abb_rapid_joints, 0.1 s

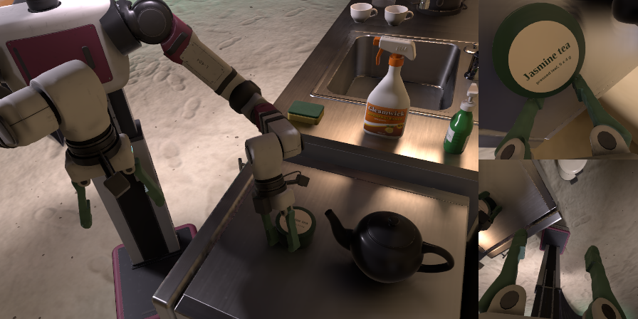R joints 90 -6 33 -163 115 -148, 517 73 295, 0 0 -100, 0 -100 0, 100. L joints 13 40 84 -141 72 -61, 493 352 35, 45 1 -89, 78 48 40, 45. Torso joints 831. Camera 968 165 725, -74 17 -66, 31 95 -10
T_ROB_R: MoveAbsJ [90.1,-6.4,33.0,-162.5,115.0,-147.8], vmax, fine, tool0;
T_ROB_R: g_MoveTo 100.0;
T_ROB_L: MoveAbsJ [13.4,39.5,84.3,-141.4,71.7,-61.0], vmax, fine, tool0;
T_ROB_L: g_MoveTo 45.4;
Set_torso [830.7];

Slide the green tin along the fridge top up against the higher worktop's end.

T_ROB_R: MoveAbsJ [90.0,-6.4,33.1,-162.6,115.0,-147.8], vmax, fine, tool0;
T_ROB_L: MoveAbsJ [8.9,46.2,84.1,-136.6,67.9,-63.4], vmax, fine, tool0;
